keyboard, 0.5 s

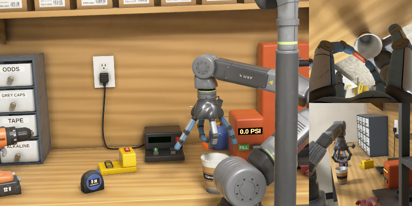R 152 460 1573, 0 100 0, 25 0 -97, 42, tips 0 -30 133, 90 0 145, 1 28 133, -101 0 140. Camera 611, -1 20 98, 100 4 0

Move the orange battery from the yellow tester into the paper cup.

> d7 f4 s4 x15 thumb 0 -5 3 index 1 0 -1 middle 0 6 3
